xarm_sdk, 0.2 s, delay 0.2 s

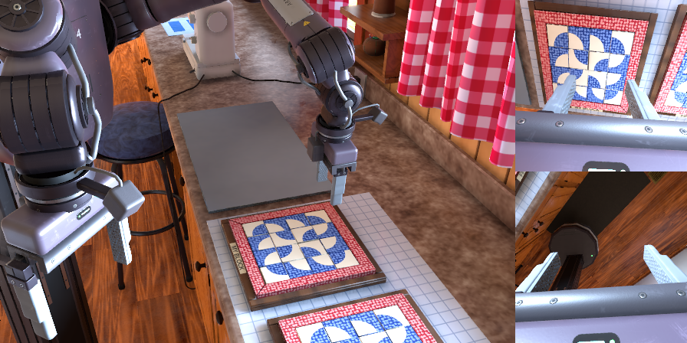R 468 -337 360, 0 0 -100, 0 -100 0, 110. L 562 195 194, -6 7 -100, 66 -75 -9, 64. Base. Camera 826 -625 762, -39 76 -53, 90 44 -2
right.set_servo_cartesian([467.9, -337.1, 360.5, -179.9, 0.1, 0.0])
right.set_gripper_position(850)
left.set_servo_cartesian([561.6, 195.0, 194.1, -174.8, -0.3, 41.5])
left.set_gripper_position(497)
base.move(0.0, 0.0, 0.0)

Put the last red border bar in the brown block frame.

right.set_servo_cartesian([468.2, -336.4, 360.5, -179.9, 0.1, 0.0])
left.set_servo_cartesian([555.0, 238.5, 214.2, -179.2, 0.0, 41.5])
base.move(0.2, -0.1, 0.0)
